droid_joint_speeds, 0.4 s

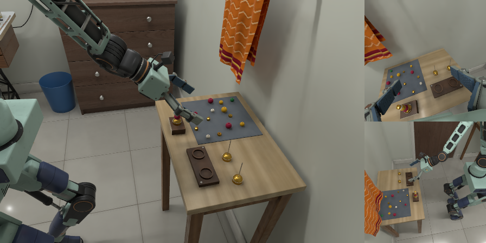R joints 38 20 50 134 40 -29 138, 583 39 192, 80 -2 -60, -1 -100 1, 138. Torso joints 302. Base. Camera 441 -561 653, 13 75 -65, 99 -13 5

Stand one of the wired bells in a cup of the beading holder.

[0.10, 0.03, 0.11, 0.01, -0.02, -0.12, 0.00, 0.00, 0.001, 0.000, 0.000, 0.000]
